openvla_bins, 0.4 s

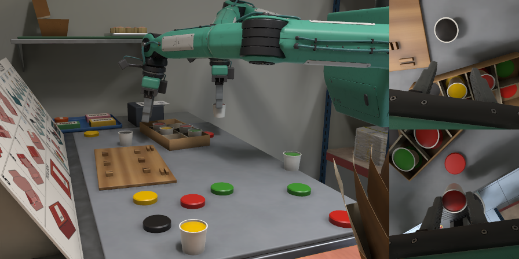R 78 -84 1241, 0 97 23, 6 -23 97, 39. L -144 -42 1180, -18 95 26, 1 -26 97, 56. Base. Camera 332, 0 -97 -23

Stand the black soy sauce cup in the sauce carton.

63 120 164 128 128 128 84 89 138 115 127 170 155 130 128 128 128
